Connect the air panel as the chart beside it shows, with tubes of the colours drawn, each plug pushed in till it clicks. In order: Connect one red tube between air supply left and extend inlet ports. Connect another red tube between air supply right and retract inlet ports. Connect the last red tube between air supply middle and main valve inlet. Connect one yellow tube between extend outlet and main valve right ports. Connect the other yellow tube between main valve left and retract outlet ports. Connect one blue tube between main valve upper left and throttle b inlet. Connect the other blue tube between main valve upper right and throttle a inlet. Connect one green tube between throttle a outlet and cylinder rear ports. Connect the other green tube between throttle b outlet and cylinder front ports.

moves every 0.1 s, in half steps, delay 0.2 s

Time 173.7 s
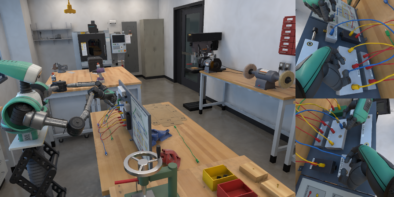C518 R429642633566575490517498598007t518531607i518563608m506544574r490540566l479539559e385638537 L419654688542588522437511577007t518469606i518437608m506456574r490459566l478461559e302611699

R479558448501538504500 L491496484509460502500e494482502
R482566451501538502500 L491496484509460502500
R483572453502538501500 L491494484508460500500
R483576455502538501500 L491494484508460500500
R483576455503538503500 L492494486510460499500
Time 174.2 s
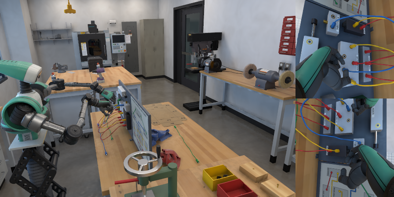C518 R422655619558577472548496588007t518531607i518563608m506544574r490540566l479539559e381648531 L416653684530586540415505553007t518469606i518437608m506456574r490459566l478461559e301607699

R483576455502538501500 L494494485510460499500
R483576455502536501500e478530487 L494494485508460500500
R486576456502536501500 L494496485509460502500
R486576456503538503500 L494496485509460502500e546494487
R485576454503538503500 L493496483509460502500e552492484
